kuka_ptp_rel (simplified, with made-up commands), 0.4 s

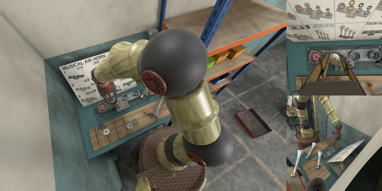R joints -27 -3 32 107 -4 36 26, 474 212 83, 14 2 -99, 7 -100 -1, 41. Torso joints 99. Camera 37 167 774, 47 -20 -86, -39 -92 0

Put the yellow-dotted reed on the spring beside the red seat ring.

PTP_REL {A1 0.00, A2 0.19, A3 0.75, A4 0.40, A5 -0.82, A6 -1.68, A7 0.98}
GRIP(39.2)
